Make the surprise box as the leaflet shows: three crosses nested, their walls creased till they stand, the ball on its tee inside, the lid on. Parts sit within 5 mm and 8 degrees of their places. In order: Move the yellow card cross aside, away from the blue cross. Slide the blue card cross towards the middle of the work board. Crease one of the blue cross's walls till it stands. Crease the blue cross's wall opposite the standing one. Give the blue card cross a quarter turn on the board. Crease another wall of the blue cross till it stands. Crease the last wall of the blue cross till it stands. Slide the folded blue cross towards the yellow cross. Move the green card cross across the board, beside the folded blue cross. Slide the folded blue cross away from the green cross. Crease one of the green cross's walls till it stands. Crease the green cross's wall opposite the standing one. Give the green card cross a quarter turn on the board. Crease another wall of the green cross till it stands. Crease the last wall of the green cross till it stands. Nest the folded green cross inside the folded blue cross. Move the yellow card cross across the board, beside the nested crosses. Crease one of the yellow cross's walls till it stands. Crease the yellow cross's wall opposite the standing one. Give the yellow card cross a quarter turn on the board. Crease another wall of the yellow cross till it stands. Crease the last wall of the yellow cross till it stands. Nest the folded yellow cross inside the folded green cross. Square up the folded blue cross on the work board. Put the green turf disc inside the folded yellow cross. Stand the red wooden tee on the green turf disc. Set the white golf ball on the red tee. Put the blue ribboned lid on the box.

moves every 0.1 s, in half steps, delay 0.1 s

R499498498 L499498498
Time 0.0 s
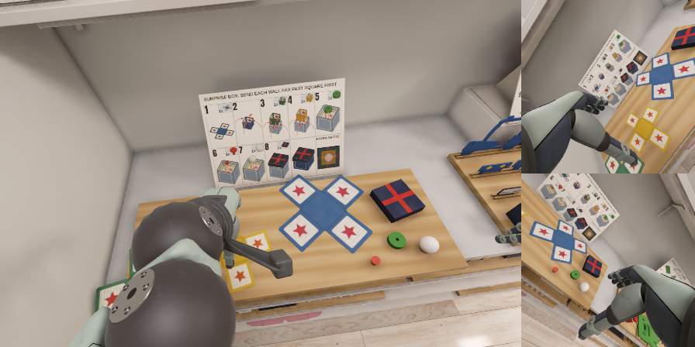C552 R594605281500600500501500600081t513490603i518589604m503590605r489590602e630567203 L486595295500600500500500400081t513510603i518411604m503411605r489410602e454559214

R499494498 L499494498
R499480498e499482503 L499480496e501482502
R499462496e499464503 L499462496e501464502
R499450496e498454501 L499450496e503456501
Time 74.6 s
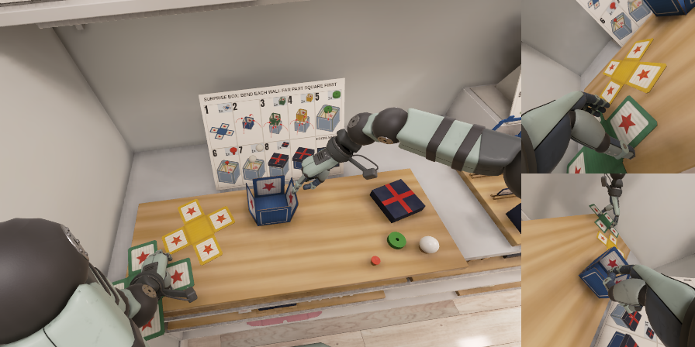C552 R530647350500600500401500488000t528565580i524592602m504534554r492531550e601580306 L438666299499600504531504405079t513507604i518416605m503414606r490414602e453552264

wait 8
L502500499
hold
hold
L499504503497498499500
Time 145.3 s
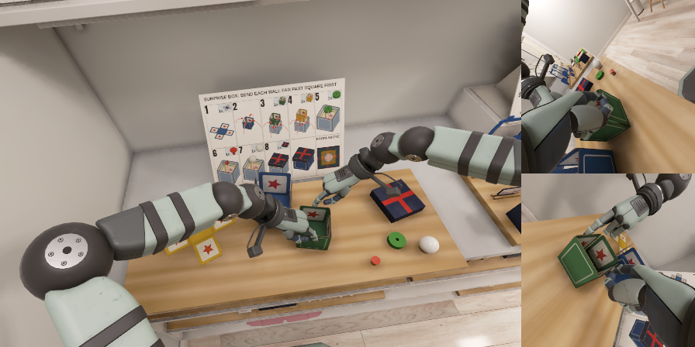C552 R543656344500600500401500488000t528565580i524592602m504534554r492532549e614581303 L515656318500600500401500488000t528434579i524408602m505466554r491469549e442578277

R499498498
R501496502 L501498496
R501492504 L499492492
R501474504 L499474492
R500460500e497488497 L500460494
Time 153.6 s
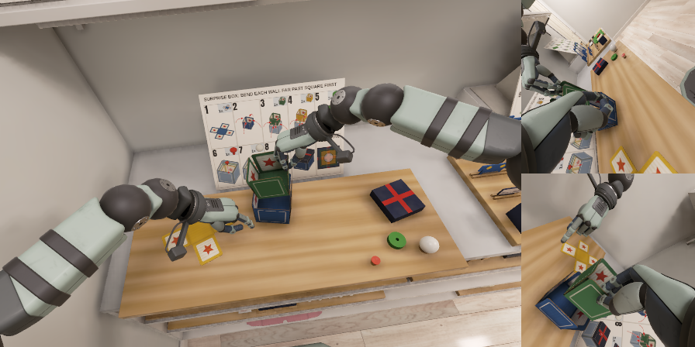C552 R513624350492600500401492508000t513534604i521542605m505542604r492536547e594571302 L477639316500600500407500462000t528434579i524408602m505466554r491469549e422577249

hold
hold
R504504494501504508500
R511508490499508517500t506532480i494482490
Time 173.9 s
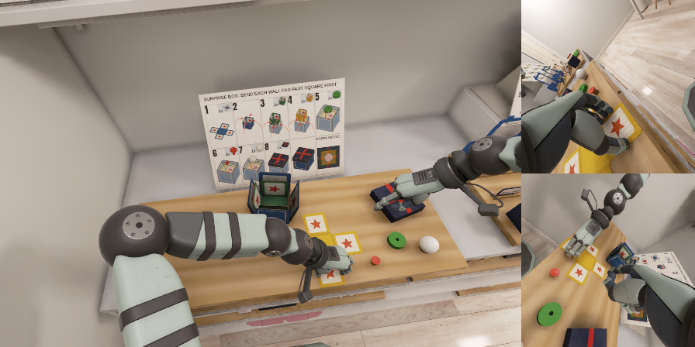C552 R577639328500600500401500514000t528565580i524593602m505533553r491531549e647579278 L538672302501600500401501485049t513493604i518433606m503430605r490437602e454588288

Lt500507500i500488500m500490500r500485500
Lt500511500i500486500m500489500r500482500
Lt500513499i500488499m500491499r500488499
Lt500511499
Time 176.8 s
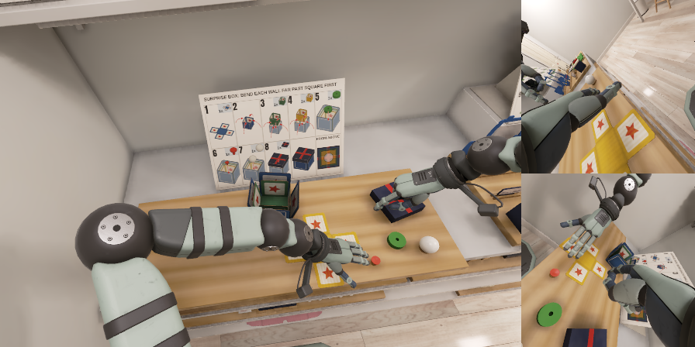C552 R577639328500600500401500514000t528565580i524593602m505533553r491531549e647579278 L537661302502600501401502485030t557421567i522382585m503374589r486383587e452580285

Lt494500504i501506506m500521514r500506504
Lt494509511i502514512m501568514r502545518
Lt488515514i502518514m501590482r505582498
Lt481517511i502519512m501571452r506578464
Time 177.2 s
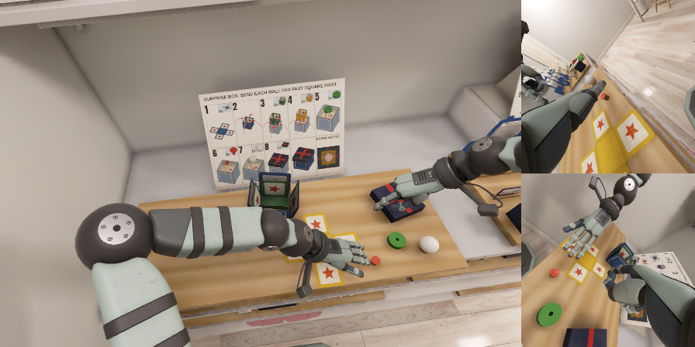C552 R577639328500600500401500514000t528565580i524593602m505533553r491531549e647579278 L537661302502600501401502485005t546419571i523389591m504414606r487404598e452580285

Lt485512506i501514508r501547451
Lt490507503i500509504r499511464
Lt497503500m500500493r501500486
Lt499502501m500500497
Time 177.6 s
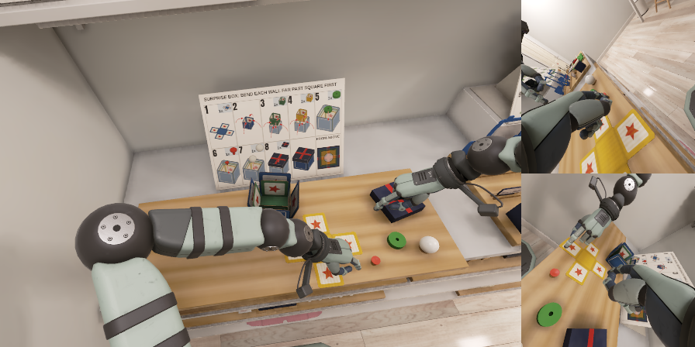C552 R577639328500600500401500514000t528565580i524593602m505533553r491531549e647579278 L537661302502600501401502485000t528433579i525406601m504467555r491468553e452580285

R498518492502494499500 L483504507499500498500r501500497
R496556480501484496500 L456514527500502494500t500501500
R495582472500478494500 L434520542501502491500
R493588471500476494500 L427522547501504489500
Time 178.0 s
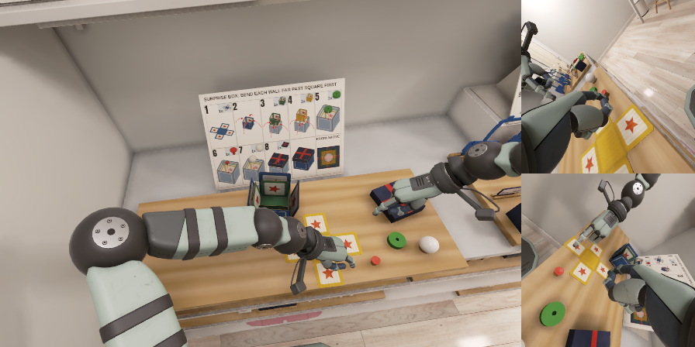C552 R577647326502600500400502506000t528565580i524593602m505533553r491531549e647581280 L531663306505600501401505486000t528434579i524407602m504467553r492468549e445584282

R493588471500478494500 L434528542501504491500
R496590474500480494500 L441536538501504491500e468540487
R498568482501486496500e487526525 L458530526
R499532490 L480516511501500497500
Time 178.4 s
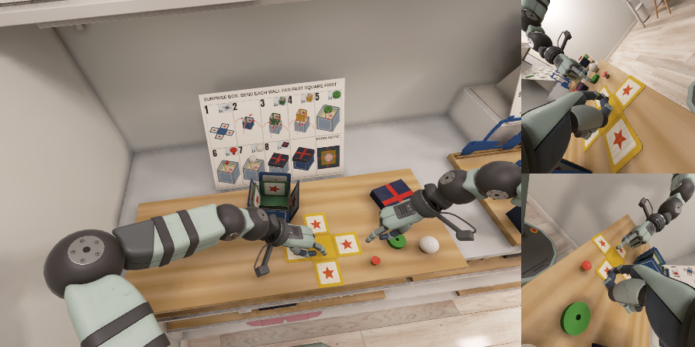C552 R576667321506600500401506490000t528565580i524593602m505533553r491531549e644586286 L518670315512599501401512488000t528434579i524407602m504467553r492468549e438591279

R501504496500498500500
L501498496
hold
R500504500 L497504499
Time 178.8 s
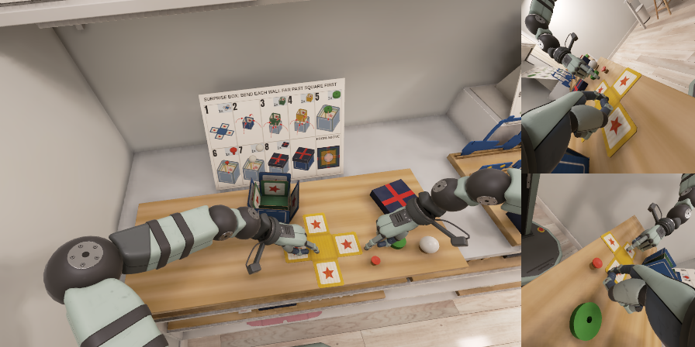C552 R576669320507600501401507488000t528565580i524593602m505533553r491531549e644587286 L516671316512599501401512489000t528434579i524407602m504467553r492468549e438591278

R500512500 L497514499
R500514500502502499500 L497520497
R500510500 L497518497
R499506498500500500500 L499512498
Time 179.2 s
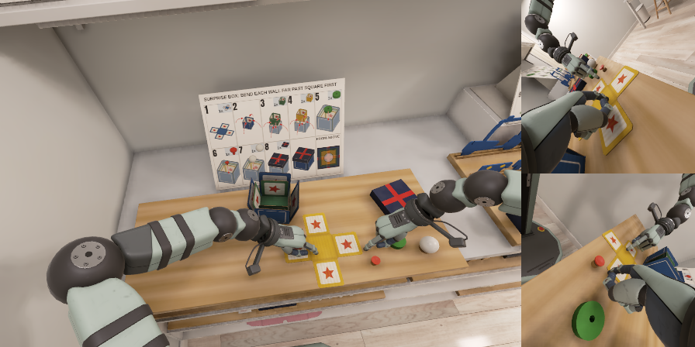C552 R576671321507600501401507489000t528565580i524593602m505533553r491531549e643588287 L516674316512599501401512488000t528434579i524407602m504467553r492468549e438593279

L499506498
Li500501501
R501500497
Ri501499500 Li499502501
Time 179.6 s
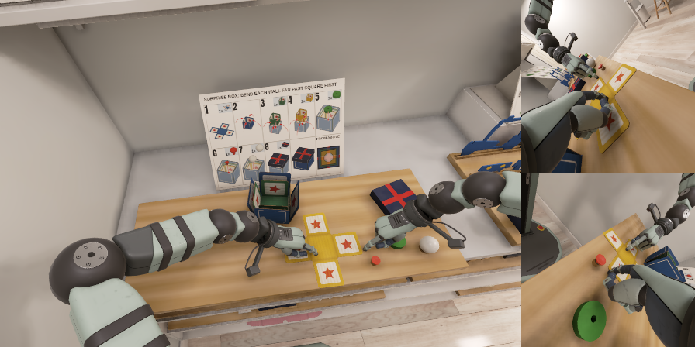C552 R576672321507600501401507489000t528565580i524593602m505533553r491531549e643588287 L516675316513599501401513489000t528434579i525406601m504467553r492468549e438594279

R495502497499500504500 L501506497i499503501
R486510496499500511500 L501508497
R486510496499500511500 L501508497i499503501
Ri500501500 Li499503502
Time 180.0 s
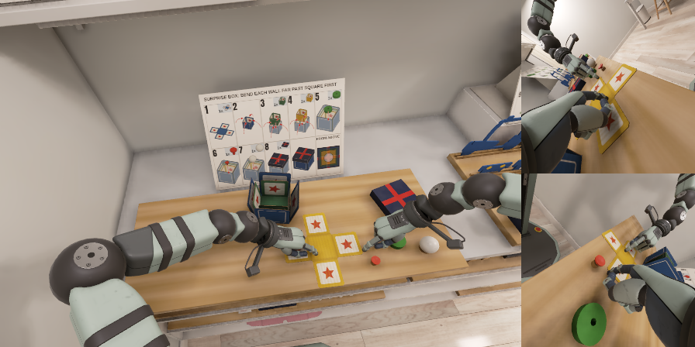C552 R574672320502600500401502489000t528565580i524590602m505533553r491531549e644589287 L516675316513599501402514489000t528434579i524406601m504467553r492468549e438594279

R495506497500500500500 Li500503502
R497502499 L497510499
R497496499i500505499 Li500502501
R497492499500500500500i500506498 Li500501500
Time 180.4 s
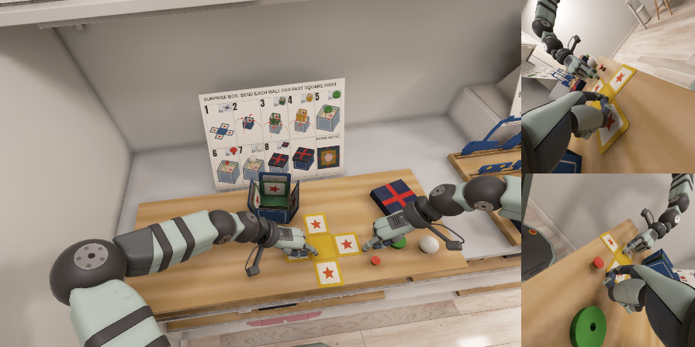C552 R573672320499600500401499489000t528565580i524587603m505533553r491531549e644590286 L516675316514599502402514489000t528434579i524407602m504467553r492468549e438594279

R497486499501500504500i500507498
R496480499502500506500 Li499502501
R493480498501500508500i501510497 Li498504501
R491482499499500515500i501509497 Li498505502
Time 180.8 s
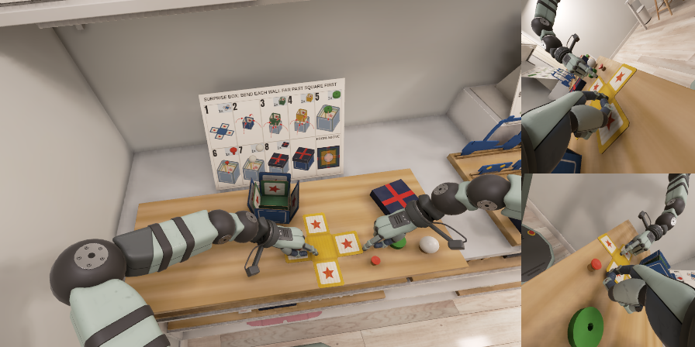C552 R573669320496600500401496489000t528565580i524587604m505533553r491531549e646590285 L516675316514599501402514489000t528434579i525406601m504467553r492468549e437594279

R489484499498500520500
R485484499499500521500
R476482497499500517500i501510496 Li499505501
R467480496499500511500i500510496
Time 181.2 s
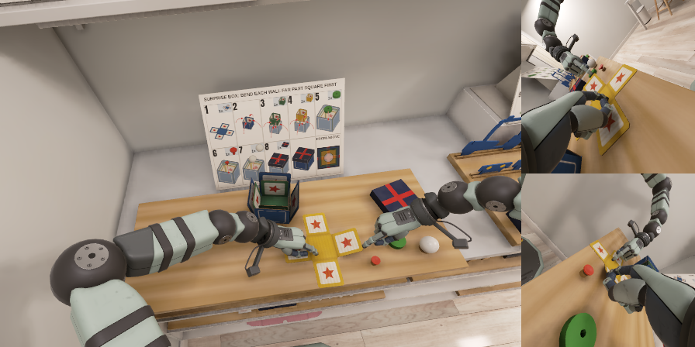C552 R572666320484599498402484489000t528565580i524588604m505533553r491531549e648592282 L516675316514599501402514489000t528434579i524407602m504467553r492468549e437594279

R461478496i500507497
R456480493i500504498
R451482493500500494500i500498501 Li499504502
R448484494503500482500i500496502
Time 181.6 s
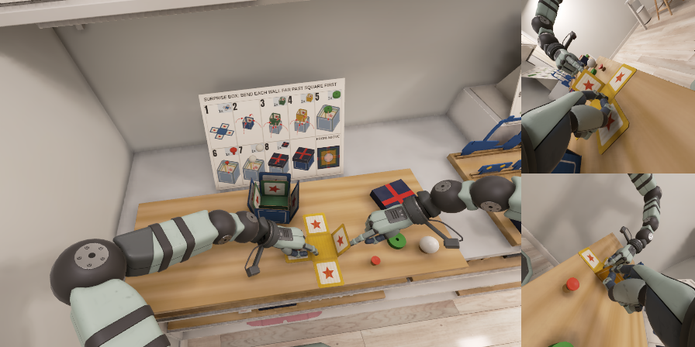C552 R563662319480598498403479489000t528565580i525599599m505533553r491531549e646592284 L516675316514599501402514489000t528434579i524406601m504467553r492468549e438594279

R448492496505500475500i500495502
R456504500504500473500e438472543 Li499506503
R471520501501500479500e447490538
R485536501i500498500 Li498507503
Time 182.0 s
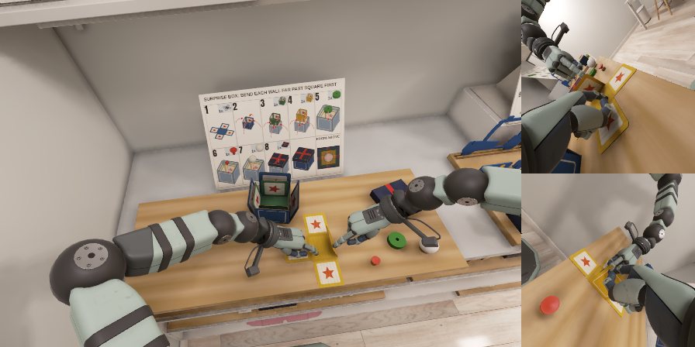C552 R553661318496600500401496489000t528565580i524594602m505533553r491531549e635585293 L516675316514599501402514489000t528434579i524406601m504467553r492468549e438594279

R496540499501500502500i500499500 L497500497500500506500i498507503
R504536499501500508500i500499500 L488484495
R508528499500500513500 L464474493498500513500
R508522498498500513500 L434472486499500521500i500504501
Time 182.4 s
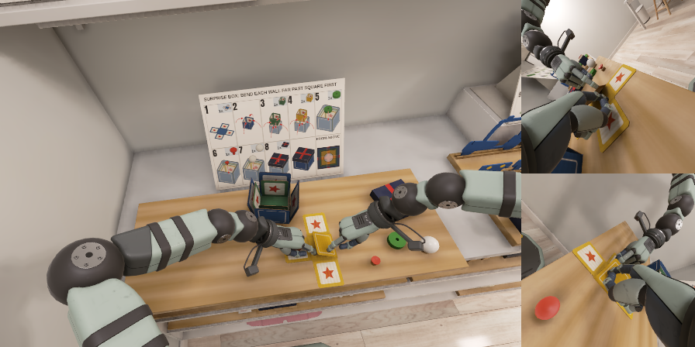C552 R552670319496600500401496489000t528565580i524592602m505533553r491531549e633590296 L514673316512599501401512489000t528434579i523411604m504467553r492468549e436591277

R508518498499500511500 L412478482498500526500i501497499
R503512497 L404486483497500524500i501495498e475472462
R499506498i499499501 L425496491499500515500i501495498
R499504498 L467508496498502507500
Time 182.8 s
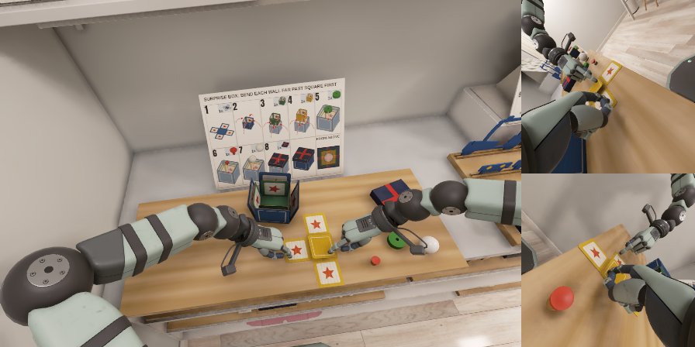C552 R552673319489599499401489489000t528565580i524593601m505533553r491531549e635593295 L495669313495600500401495488000t528434579i523409603m504467553r492468549e431584269

L498512501
L506512500501500502500
Ri500498501 L502508499
hold
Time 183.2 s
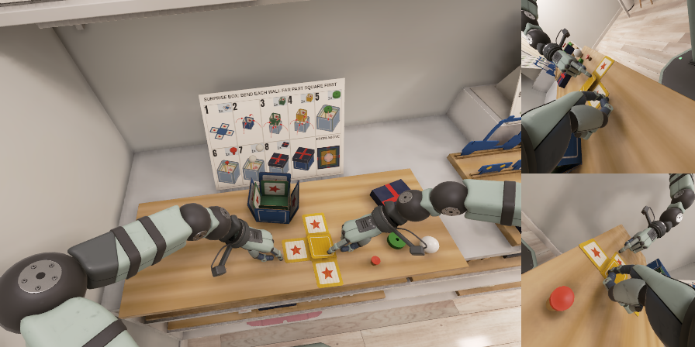C552 R552673319489599499401489489000t528565580i524594601m505533553r491531549e635593295 L493672313493600499401493489000t528434579i524408602m504467553r492468549e432585270

Ri500496501
hold
Ri500496501
hold
hold
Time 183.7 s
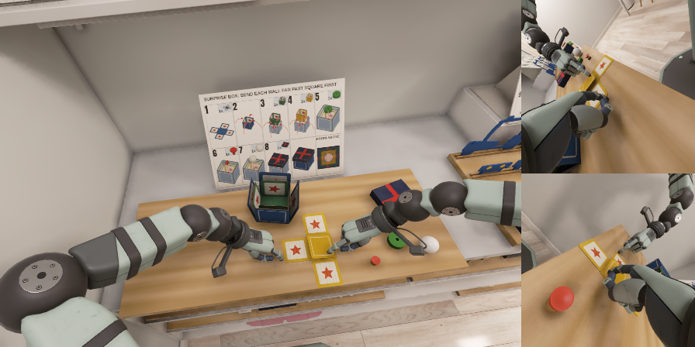C552 R552673319489599499401489489000t528565580i524594601m505533553r491531549e635593295 L493672313493600499401493489000t528434579i524407602m504467553r492468549e432585270

Ri500495502 L501500497
Li501501500
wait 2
R499504498i499495502 L509506501499500492500
R499508498i499494502 L514512504501500485500
hold
Li499499500
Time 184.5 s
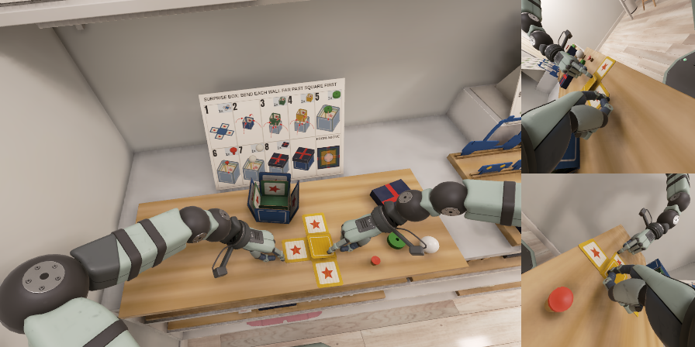C552 R552673319488599499401488489000t528565580i524593602m505533553r491531549e635594295 L495673313500600500401500489000t528434579i526411603m504467553r492468549e430588270

L503502501i498498499
L503498501i498497499
L502492499500500500500
L502486499501500497500i498495499
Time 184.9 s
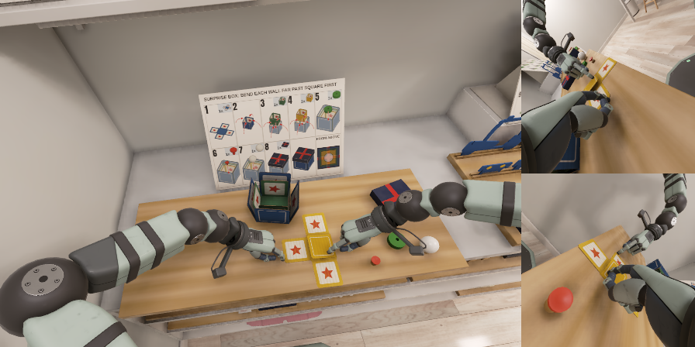C552 R552673319488599499401488489000t528565580i524592602m505533553r491531549e635594295 L495673313501600500401501489000t528434579i525411603m504467553r492468549e430588270

L502482499501500496500
L504482501501500496500i499494498
L506482500503500489500i500494498
Ri499495502 L508482499502500480500
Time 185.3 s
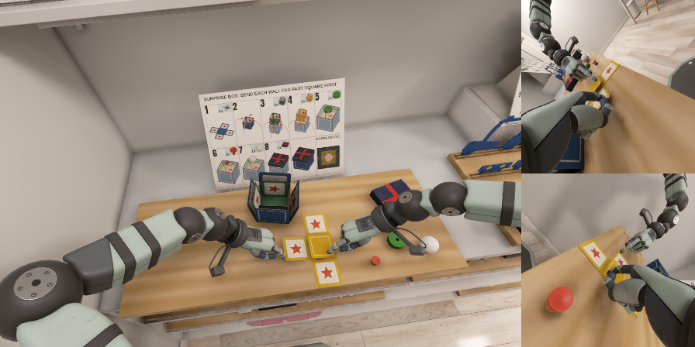C552 R552673319488599499401488489000t528565580i524592602m505533553r491531549e635594295 L496669313504600500401504489000t528434579i523411603m504467553r492468549e429587268

L513484500501500479500i501493497
L513484500503500482500i501493497
R501508497 L500486500502500493500i501494497
L487488498501500504500i501497499
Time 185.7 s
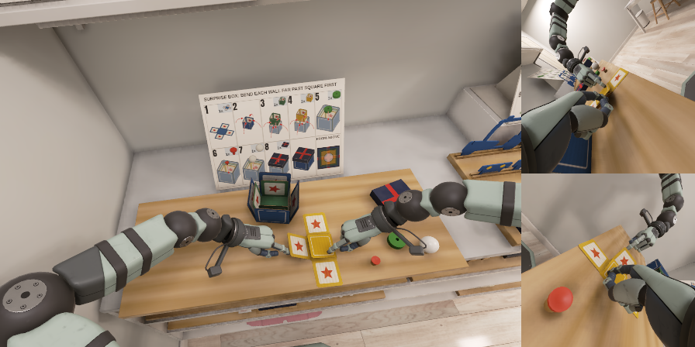C552 R552673319488599499401488489000t528565580i524593602m505533553r491531549e635594295 L498666313518598502402518490000t528434579i523405601m504467553r492468549e426590265

L478502497499500509500i501502501
L479516494499500509500i500504502
Ri500494502 L487512498
L496504499
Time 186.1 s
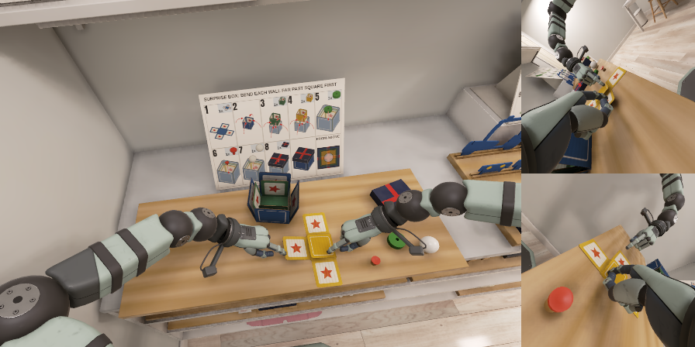C552 R552673319488599499401488489000t528565580i524593602m505533553r491531549e635594295 L494667313513599501401513490000t528434579i524405601m504467553r492468549e426589264

hold
hold
R504496499501502496500 L496516501499500503500
R508484499501504496500 L492534502499502504500
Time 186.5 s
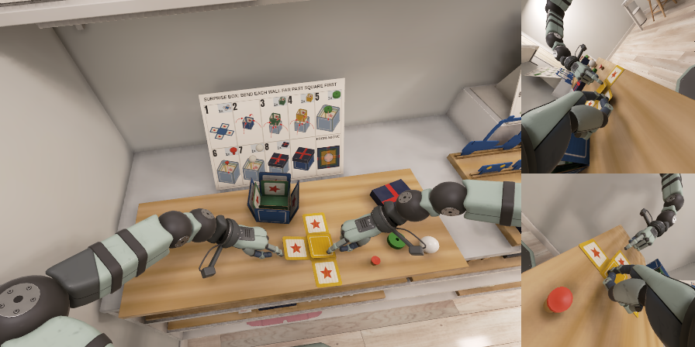C552 R552673319488599499401488489000t528565580i524593602m505533553r491531549e635594295 L493668313512599501401512490000t528434579i524407602m504467553r492468549e426589264

R513476502 L496532501
R522478497i499500500 L502518499
R532488475500500494500i500504499 L501506497
R537498452501500489500i500505498 L501502497
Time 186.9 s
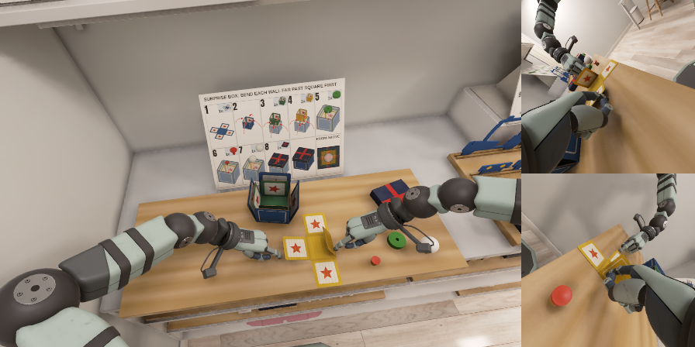C552 R557669317491600499401491491000t528565580i523588603m505533553r491531549e639591291 L492674314510599501401510491000t528434579i524407602m504467553r492468549e427591267

R524504431
R502506423
R468508441e491510511
R442510464e462508538 Le498506501
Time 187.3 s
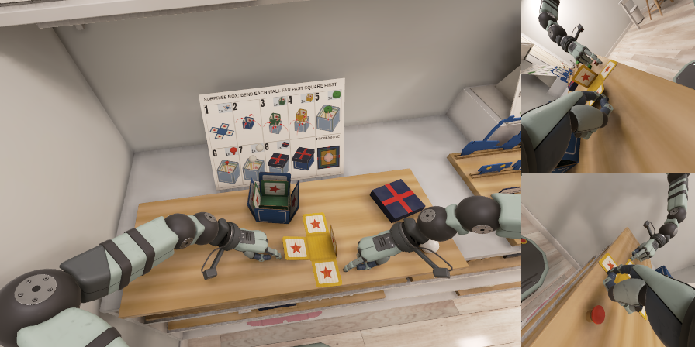C552 R559670305494600500401494491000t528565580i524592602m505533553r491531549e643590287 L493674314510599501401510490000t528434579i524407602m504467553r492468549e427591267

R455512483e462506533
R484512495e482506514
R499512498500500500500e494508506
R503510497
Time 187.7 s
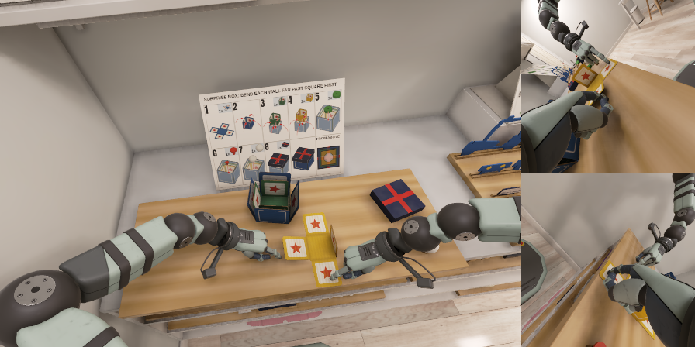C552 R551673302495600500401495491000t528565580i524593601m505533553r491531549e638592293 L492674314510599501401510490000t528434579i524407602m504467553r492468549e427592267

hold
R502506499i501499501
Ri501498501
hold
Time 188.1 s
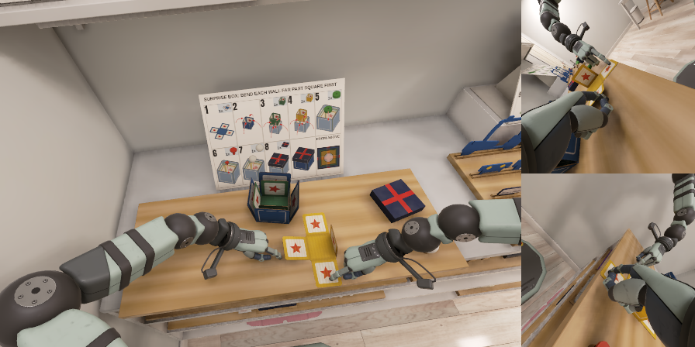C552 R551673302494600499401494491000t528565580i524594601m505533553r491531549e638593293 L493674314510599501401510490000t528434579i524407602m504467553r492468549e427592267

hold
Ri500497501 L508500499501502496500
L516498499500502494500
L518482498
L516464499
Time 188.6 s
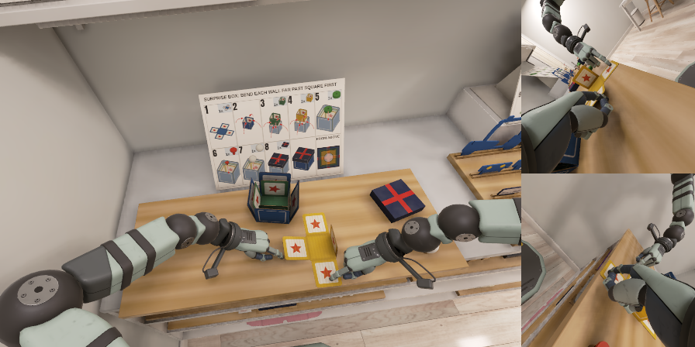C552 R551673302493600499401493491000t528565580i524593601m505533553r491531549e638593293 L495674314513599501401513491000t528434579i524407602m504467553r492468549e427592267

Ri500497502 L517460501502500493500
Ri500496502 L521468500501500485500
L529474499502500487500
L536476501
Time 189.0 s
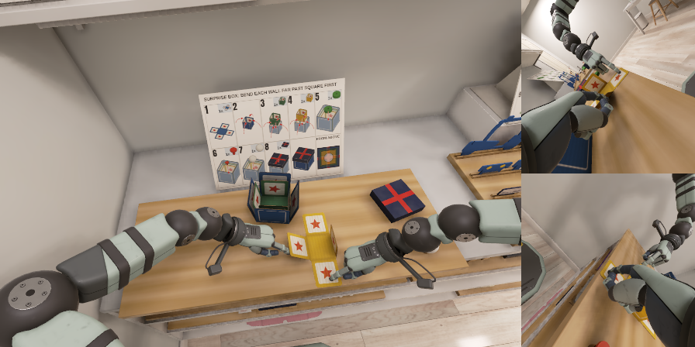C552 R551673302493600499401493491000t528565580i524593602m505533553r491531549e638593293 L499666314520598502402520491000t528434579i524408602m504467553r492468549e427591266

Ri501496501 L541480503
R503506497i501497501 L545482502499500503500
L544484500497500511500
L544486500499500521500
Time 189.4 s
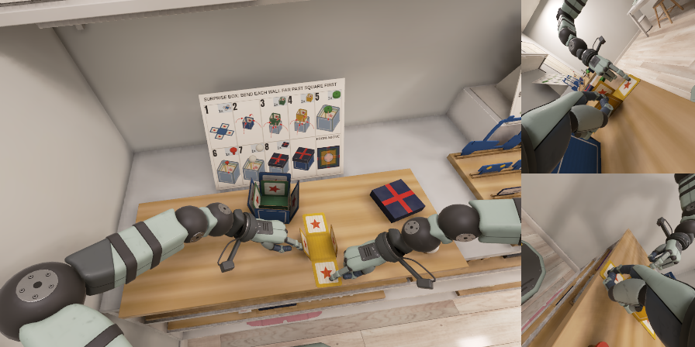C552 R551673302493600499401493491000t528565580i524593602m505533553r491531549e638593293 L508662315519598501402519491000t528434579i524408602m504467553r492468549e432587271

L544498505498500526500
L536512507498500526500
L523528505499500517500
Ri500496501 L511538501501500504500
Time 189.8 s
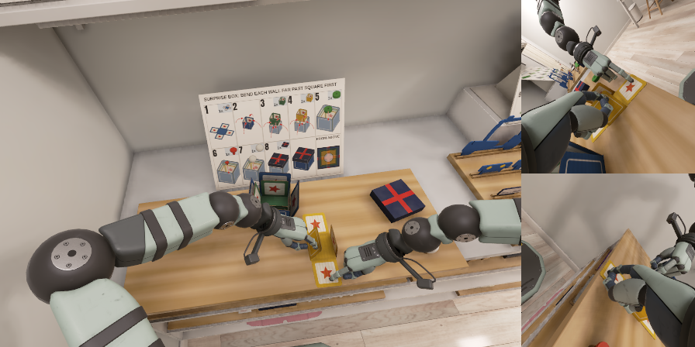C552 R551673302493600499401493491000t528565580i524593602m505533553r491531549e638593293 L516663317501600500400501491000t528434579i524408602m504467553r492468549e443582280

L499538498502500493500i501500500e495536510
L495532497501500489500e482542502
Ri500495501 L491526497502500487500e482534495
L491522499502500487500e483526493
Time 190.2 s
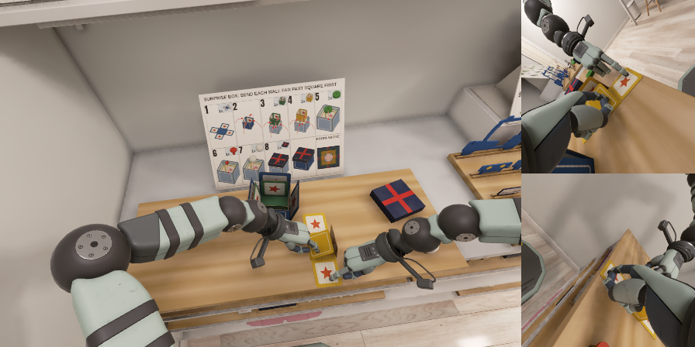C552 R551673302493600500401493491000t528565580i524593602m505533553r491531549e638592293 L516670317504600500400504491000t528434579i524407602m504467553r492468549e441588281

L495514497e491518497
Ri500495502 L497508499
L499504498i499501500
L499502498500500500500
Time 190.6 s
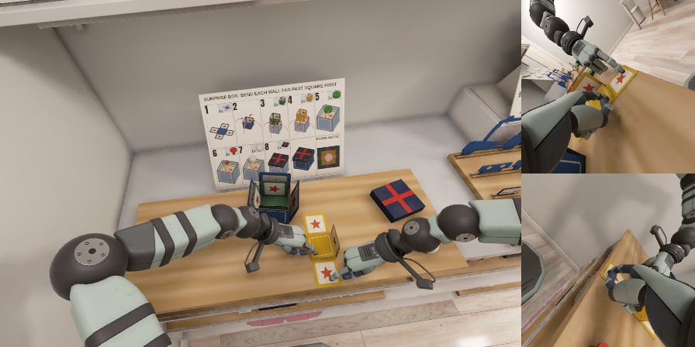C552 R551673302493600499401493491000t528565580i524593601m505533553r491531549e638592293 L515674317510599501401510492000t528434579i525407602m504467553r492468549e439592280

Ri500494502 Li499502500
L499502498500500500500
R504498499
R504460501500502494500i500494503
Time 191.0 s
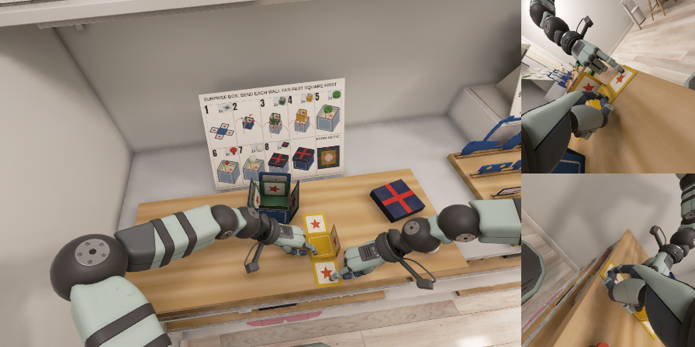C552 R551673302493600499401493491000t528565580i524592601m505533553r491531549e638592293 L516674316511599501401511492000t528434579i524406601m504467553r492468549e439592280

R506420504502502493500i500495502 Li500502501
R504406520502500493500i500502500
R505420541499500492500i500504498
R500454571500500494500i500505498e475476512 Li499503502
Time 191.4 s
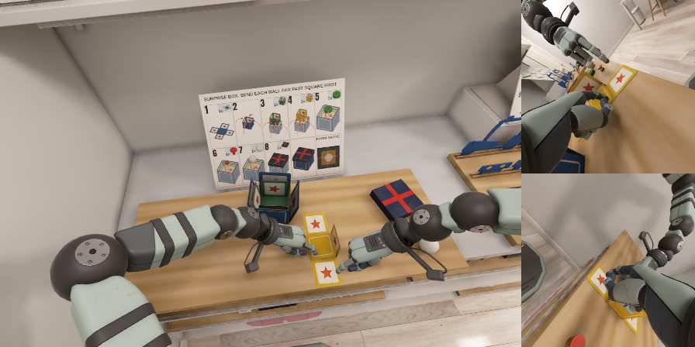C552 R552660304497600500400497492000t528565580i524587604m505533553r491531549e639584289 L516674316511599501401511492000t528434579i524406601m504467553r492468549e439592280

R495488588e467498528 L500500500
R496518560 Li500504502
R502532520
R513524500
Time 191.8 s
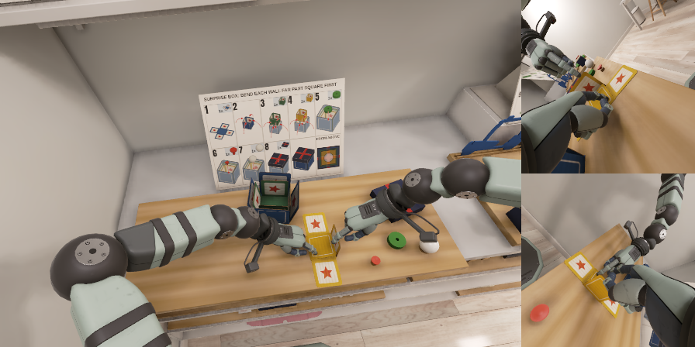C552 R552656319500600500400500491000t528565580i524592602m505533553r491531549e633581293 L515674317511599501401511492000t528434579i525406602m504467553r492468549e439592280

R518506496 L501498496
R514500498 L497492499
L492484501i499503501
L479482500
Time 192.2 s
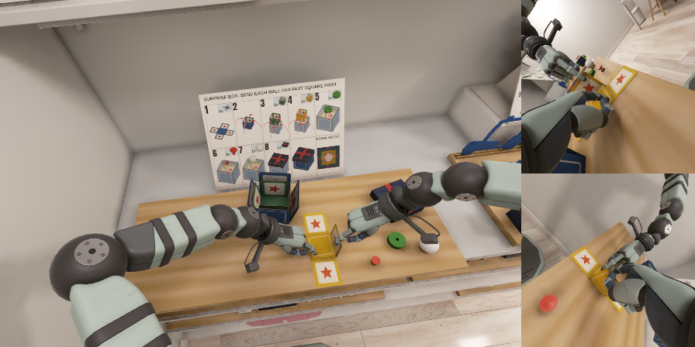C552 R555659319500600500400500491000t528565580i524592602m505533553r491531549e635583292 L515673317511599501401511492000t528434579i524409603m504467553r492468549e439592279

L472482497i500499500
L472474497500500506500i501498499
L478462497500500513500
L493442498499500515500
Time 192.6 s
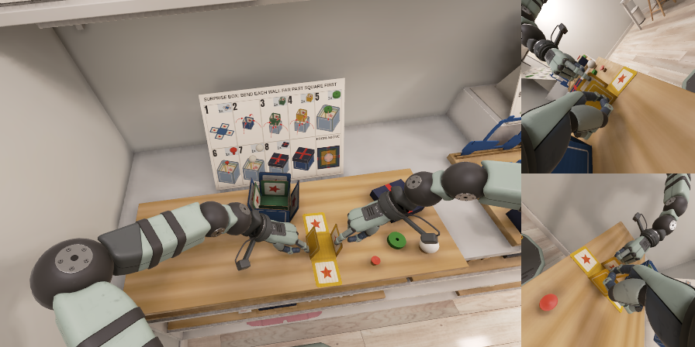C552 R555659319500600500400500492000t528565580i524592602m505533553r491531549e635583292 L509668317508600501401508491000t528434579i524409603m504467553r492468549e436586275

L508432498498502513500
L514442498i500499500
L518460498
L534484500e520498517
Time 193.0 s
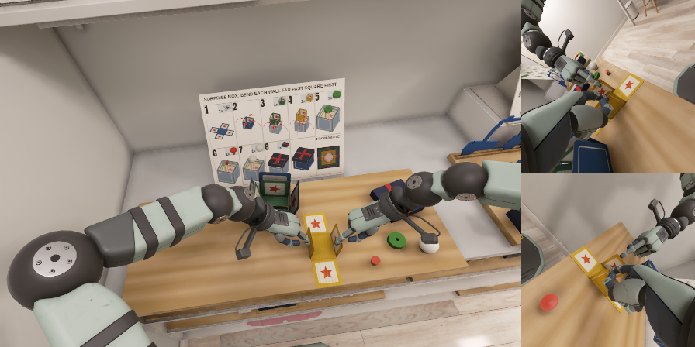C552 R555659319500600500400500492000t528565580i524592602m505533553r491531549e635583292 L510656317500600500400500492000t528434579i525408602m504467553r492468549e439578274

L545504502e528508529
L532524502e523516526
L508534499e509520516
L482522495e491514499
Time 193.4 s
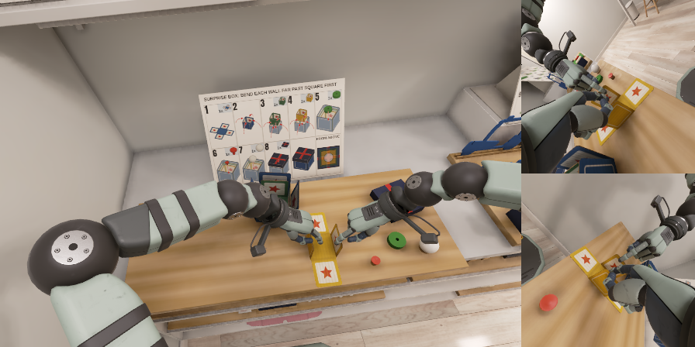C552 R555659319500600500400500492000t528565580i524592602m505533553r491531549e635583292 L518658317500600500400500492000t528434579i525407602m504467553r492468549e443580279

R499494496 L467500494e479506486
R497476497 L473476496
R499460498 L492460494
R515468499 L510470472500498500500
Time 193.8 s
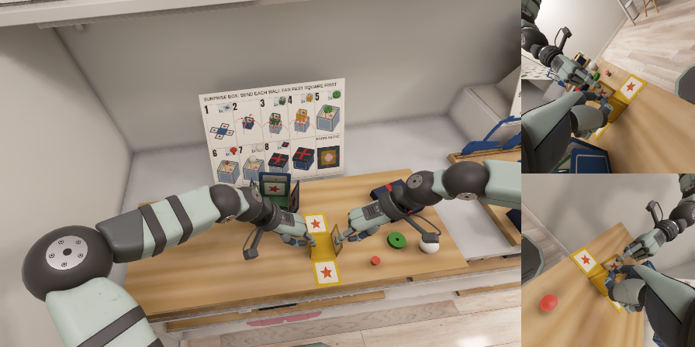C552 R554656319500600500400500492000t528565580i524592602m505533553r491531549e635581291 L513656317501600500400501492000t528434579i524407602m504467553r492468549e440578275

R530488501 L517490450501496497500
R536498501 L521500441501496496500
R537500503 L525506441500496494500
R547506508499500498500 L547526449501496491500
